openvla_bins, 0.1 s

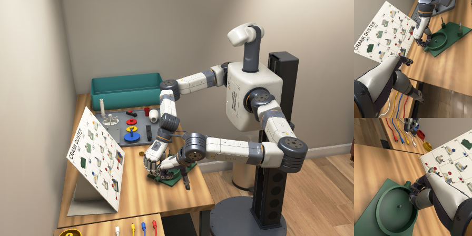R -84 235 1509, 1 89 45, -61 36 -70, 0, tips 17 44 118, 21 61 125, 4 56 123, -12 57 122, -28 59 110. L -8 234 1292, 2 89 46, 78 27 -57, 96, tips 15 12 123, 23 -106 124, 6 -106 125, -10 -40 66, -22 -39 60. Base. Camera 926, -2 -89 -45

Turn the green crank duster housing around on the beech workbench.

127 125 126 128 128 128 10 128 126 128 128 131 128 128 130 128 128 130 128 128 130 128 128 128 128 128 128 128 255 128 128 128 128 128 128 128 128 128 128 128 128 128 128 128 128 128 128
